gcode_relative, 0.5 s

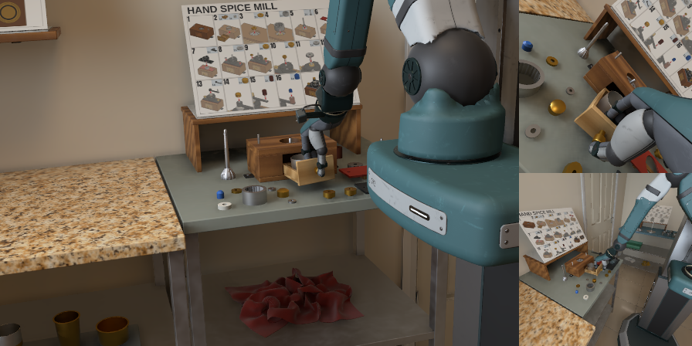R 68 -500 895, -7 1 -100, 8 -100 -1, 24, tips 15 29 124, 20 67 125, 3 68 125. Base. Camera 508 747 1273, -23 -93 -28, -97 25 -5

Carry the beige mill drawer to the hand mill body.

G91 G1 X-3.6 Y-3.1 Z-1.7 A-0.1 B0.3 C0.1 S9.0
